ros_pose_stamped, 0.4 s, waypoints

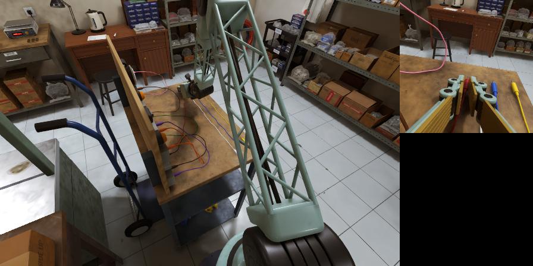R 1063 -207 884, 87 1 -50, 2 -100 1, 11. Camera 52 174 1584, 61 -31 -73, -46 -89 0
pose: {position: {x: 1.0626, y: -0.2068, z: 0.8839}, orientation: {x: -0.865, y: -0.009, z: -0.501, w: 0.002}}
gripper: {position: 0.0107}

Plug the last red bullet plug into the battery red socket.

pose: {position: {x: 1.0176, y: -0.2288, z: 0.9541}, orientation: {x: -0.863, y: -0.082, z: -0.497, w: 0.048}}
gripper: {position: 0.0003}
